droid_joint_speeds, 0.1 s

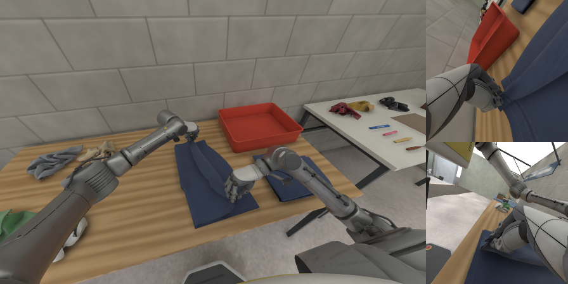R joints 3 46 -9 138 100 -76 -32, 357 -156 104, -20 40 -90, 9 92 39, 0, tips 17 40 135, 26 53 135, 8 52 136, -11 52 131. L joints 61 18 -55 71 57 -53 -25, 773 -52 70, 32 7 -94, -24 97 0, 1, tips 17 -41 134, 24 -59 136, 6 -58 136, -11 -51 132. Torso joints 727. Base. Head -14 43. Camera 136 -22 631, 70 -18 -69, -25 -97 0

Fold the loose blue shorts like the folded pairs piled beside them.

[-0.05, 0.01, 0.04, -0.08, 0.08, -0.01, -0.16, 1.00, 0.000, 0.000, 0.000, 0.000, 0.000, 0.000, 0.000, 0.000, 0.000, 0.000, 0.000, 0.000, 0.00, -0.03, -0.02, -0.03, -0.06, 0.02, 0.04, 1.00, 0.000, 0.000, 0.000, 0.000, 0.000, 0.000, 0.000, 0.000, 0.000, 0.000, 0.000, 0.000, -0.001, 0.000, 0.000, 0.00, 0.00, 0.00]
